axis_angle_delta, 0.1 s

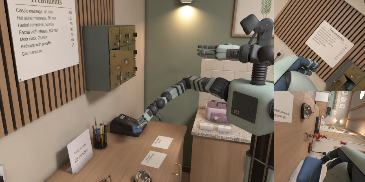R 510 -390 133, 72 -25 -65, 50 83 24, 31, tips 13 9 105, 13 68 105, 5 38 53, -8 36 47. L 412 47 624, -8 -100 3, -100 9 4, 81, tips 13 10 103, 18 -89 104, 3 -89 105, -11 -90 102. Camera 1079 766 726, -42 -86 -28, -90 44 0

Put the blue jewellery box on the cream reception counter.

right position: 0.3 0.2 -4.1; rotation: -0.07 -0.01 1.00 0.6; gripper: 1.6; thumb: 0.2 2.4 -0.4; index: 0.2 -2.3 -0.5; middle: 0.0 0.0 0.1; ring: 0.0 0.0 0.0
left position: 0.0 0.0 0.0; rotation: -0.92 -0.18 -0.35 0.1
